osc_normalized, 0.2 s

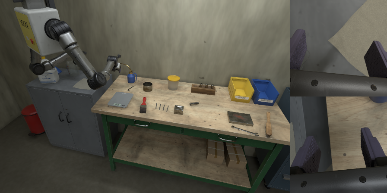R 480 -152 184, 44 43 -79, 56 -82 -14, 65. L 341 218 156, 45 -12 -88, -46 -88 -11, 94. Base. Camera -399 -1406 869, 59 59 -55, 70 -71 0

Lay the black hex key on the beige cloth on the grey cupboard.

[0.149, -0.228, -0.095, -0.087, 0.016, -0.218, -0.22, 0.000, 0.000, 0.000, 0.000, 0.000, 0.000, -1.00, 0.000, 0.000, 0.000]
